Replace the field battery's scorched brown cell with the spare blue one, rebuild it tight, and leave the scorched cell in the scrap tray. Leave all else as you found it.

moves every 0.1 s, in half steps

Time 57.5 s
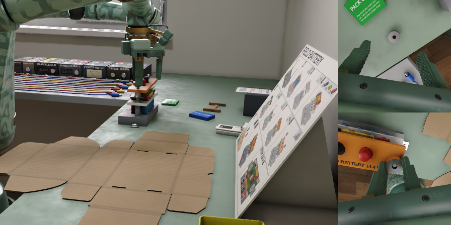C515 R478557531501600500529500404025e476488460 L480568600500600500413500451078e412506625

hold
hold
R499486499
R499474499 L499496499
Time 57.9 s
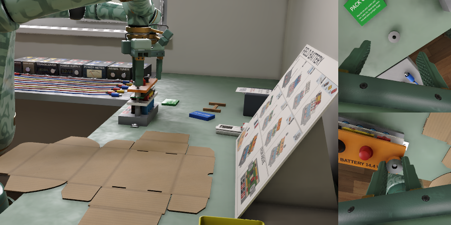C515 R478556531500600500533500406025e476488460 L480568600500600500413500451078e412506625

R497468497500502500500 L499482499
R495468493500504500500 L498466496500502500500
R491476484500510500500 L499446483500506500500
R486488474500518500500 L499432467500512500500
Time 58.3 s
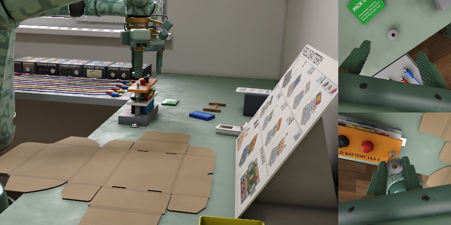C515 R477550530500600500529500404025e475484458 L480561599500600500412500452078e412503625

R481496461500526500500 L500438446500520500500
R476498455501532501500 L500458425500528500500
R473498452501534501500 L500480412500532500500
R473498449499534501500 L500492406500534500500
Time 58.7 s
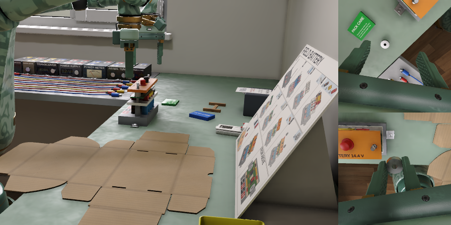C515 R472550520500600501507501400025e476484449 L481552584500600500405500470078e417498620

R472498451499534501500 L500498404500536500500
R472502451500534500500 L501500405500536500500
R473510449500536500500 L500500406500536500500
R473522452499534501500 L500502409500534500500
